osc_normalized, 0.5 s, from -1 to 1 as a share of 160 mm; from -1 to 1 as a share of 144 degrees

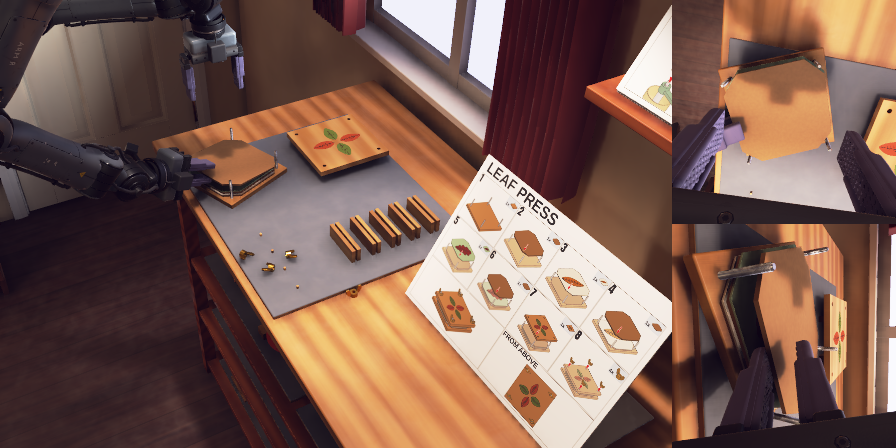R 219 -28 63, 81 38 -44, 40 18 90, 22. L 281 55 204, 0 0 -100, 100 6 0, 94. Base. Camera -77 -1310 1024, 32 69 -65, 91 -42 1

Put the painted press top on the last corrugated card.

[-0.122, -0.061, 0.000, -0.001, 0.005, 0.000, 0.54, 0.000, 0.000, 0.000, 0.000, 0.000, 0.000, -0.99, 0.000, 0.000, 0.000]
